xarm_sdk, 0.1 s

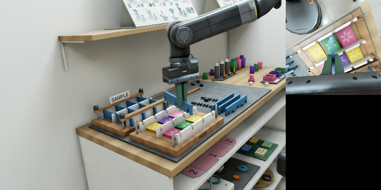R 304 423 127, 0 -1 -100, 3 100 0, 7. Base. Camera -386 845 414, 88 -36 -30, -40 -91 -9
arm.set_servo_cartesian([304.3, 423.4, 127.3, -179.7, 0.2, 178.4])
arm.set_gripper_position(53)
base.move(0.0, 0.0, 0.0)

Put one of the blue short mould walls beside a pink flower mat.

arm.set_servo_cartesian([286.3, 455.1, 122.2, -180.0, 0.0, 187.4])
arm.set_gripper_position(3)
base.move(-0.1, 0.0, 0.0)
